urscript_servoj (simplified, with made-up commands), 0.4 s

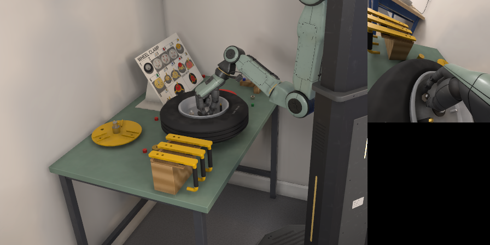R joints -17 -1 115 31 -92 -51, 432 227 850, 0 0 -100, 25 97 0, 0, tips 8 46 149, 34 66 150, 8 54 83, -14 51 75. Torso joints 669. Base. Camera -956 907 1647, 82 -33 -47, -42 -91 -8
servoj([-0.2922, -0.0224, 2.0120, 0.5444, -1.6108, -0.8976])
rq_move(255)
set_thumb([0.008, 0.046, 0.149])
set_index([0.034, 0.066, 0.150])
set_middle([0.008, 0.054, 0.083])
set_ring([-0.014, 0.051, 0.075])
set_torso([0.669])
set_base([0.000, 0.000, 0.0000])

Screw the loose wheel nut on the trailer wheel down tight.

servoj([-0.2925, -0.0229, 2.0112, 0.5443, -1.6092, -0.8979])
set_thumb([0.018, 0.051, 0.148])
set_index([0.028, 0.060, 0.147])
set_middle([0.008, 0.054, 0.082])
set_ring([-0.014, 0.051, 0.074])
set_base([0.000, 0.000, 0.0002])
